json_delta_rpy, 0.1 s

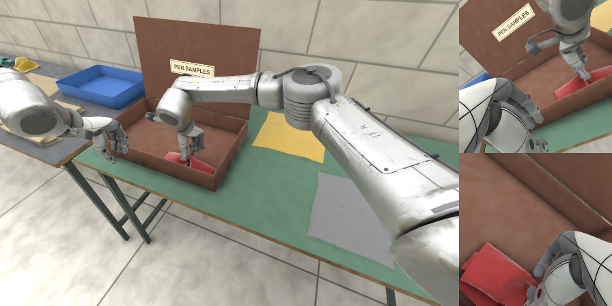R 665 71 864, -24 13 -96, 84 -46 -28, 8, tips 17 34 122, 18 69 124, 7 47 80, -11 44 71. L 586 257 974, 0 0 -100, -95 32 0, 25, tips 15 -30 135, 25 -71 135, 7 -71 135, -11 -72 131. Base. Camera 135 -9 1373, 72 -9 -69, -12 -99 0

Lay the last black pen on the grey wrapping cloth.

{"right": {"position": {"x": 1.4, "y": -1.7, "z": 8.4}, "rotation": {"roll": -0.5, "pitch": -0.4, "yaw": 0.0}}}
